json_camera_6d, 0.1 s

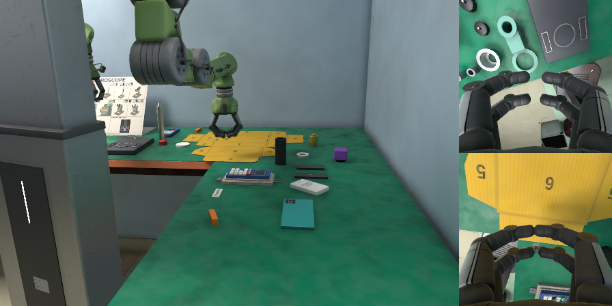R -12 -58 1384, 4 93 36, 100 -3 -2, 0, tips 18 -8 130, 18 6 130, -18 11 130, -18 -10 130. L -541 -197 1497, 3 96 27, 85 12 -51, 15, tips 18 16 131, 18 -15 131, -18 -14 130, -18 15 130. Base. Camera 398, -3 -96 -27
{"right": {"position": [-0.012, -0.058, 1.384], "rotation": [0.009, -0.359, 0.933, 0.999, -0.031, -0.022], "gripper": 0.000, "thumb": [0.018, -0.008, 0.130], "index": [0.018, 0.006, 0.130], "middle": [-0.018, 0.011, 0.130], "ring": [-0.018, -0.010, 0.130]}, "left": {"position": [-0.541, -0.197, 1.497], "rotation": [0.527, -0.249, 0.813, 0.849, 0.115, -0.515], "gripper": 0.015, "thumb": [0.018, 0.016, 0.131], "index": [0.018, -0.015, 0.131], "middle": [-0.018, -0.014, 0.130], "ring": [-0.018, 0.015, 0.130]}, "base": [0.000, 0.000, 0.000]}

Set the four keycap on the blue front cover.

{"right": {"position": [-0.012, -0.058, 1.384], "rotation": [0.009, -0.357, 0.934, 0.999, -0.033, -0.022], "gripper": 0.000, "thumb": [0.018, -0.007, 0.129], "index": [0.018, 0.003, 0.128], "middle": [-0.018, 0.009, 0.129], "ring": [-0.018, -0.007, 0.129]}, "left": {"position": [-0.541, -0.196, 1.498], "rotation": [0.527, -0.249, 0.813, 0.849, 0.113, -0.516], "gripper": 0.015, "thumb": [0.018, 0.015, 0.131], "index": [0.018, -0.015, 0.131], "middle": [-0.018, -0.014, 0.130], "ring": [-0.018, 0.014, 0.130]}, "base": [-0.052, -0.021, -0.056]}
